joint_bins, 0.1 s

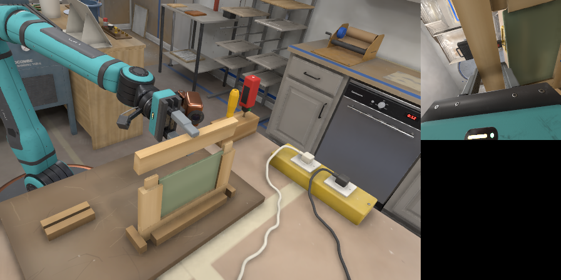R joints -30 -19 119 -94 24 7, 626 217 229, 99 9 -12, -12 -1 -99, 44. Camera 1015 -85 584, -60 56 -57, 59 79 15

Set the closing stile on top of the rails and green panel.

130 129 129 110 127 145 80
